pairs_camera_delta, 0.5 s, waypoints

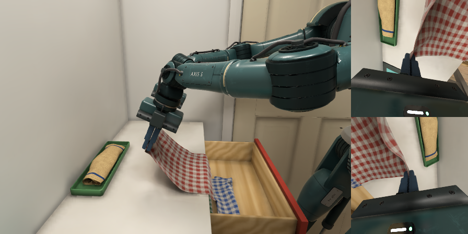R -59 7 845, -39 85 35, -91 -42 -1, 2. L -76 77 649, -39 86 33, 92 40 2, 2. Base. Camera 1208, 0 -95 -32

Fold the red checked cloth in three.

R: position x=-7 y=-1 z=+1 rotation rx=+0.1 ry=+0.0 rz=-0.3 grip=-2 | L: position x=-7 y=-1 z=+0 rotation rx=+0.3 ry=-0.2 rz=-0.1 grip=-2 | base forward=-1 left=+0 turn_left=+0.0
